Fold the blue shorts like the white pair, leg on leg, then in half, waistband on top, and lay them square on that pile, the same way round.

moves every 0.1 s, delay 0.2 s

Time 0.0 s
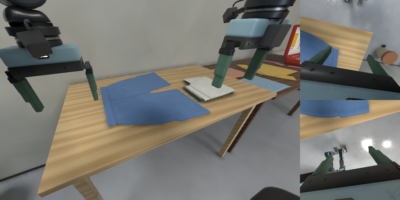C534 R554533317500600500592500539110e616492273 L450542307501600501408501460110e407508246 E477533

hold
B500499500
B500495500
B500489500
B500484500
B500479500
B500475499
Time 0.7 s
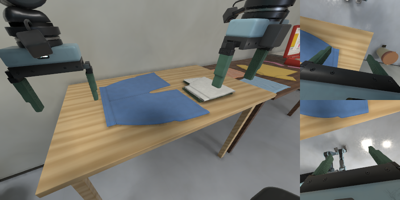C534 R554533317500600500592500539110e616492273 L450542307501600501408501460110e408508246 E477533

B500471499
B500468500
B500466500
B500465499
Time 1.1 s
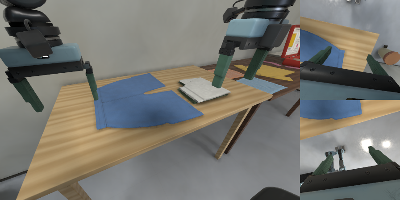C534 R554533317500600500592500539110e616492273 L450542307501600501408501460110e408508246 E477533

B500465499
B500465500
B500465500
B500467500
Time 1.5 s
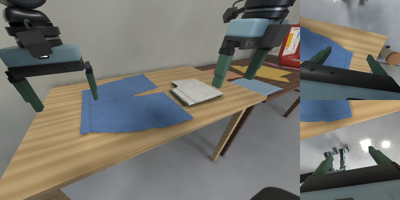C534 R554533317500600500592500539110e615492273 L450542307501600501408501460110e407508246 E477533

B500470499
B500473499
B500477500
B500482500
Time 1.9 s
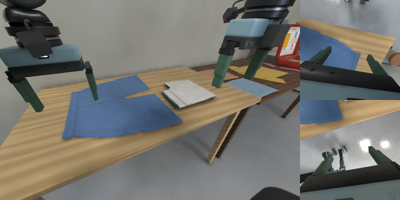C534 R554533317500600500592500539110e615492273 L450542307501600501408501460110e407508246 E477533

B500487500
B500491500
hold
hold
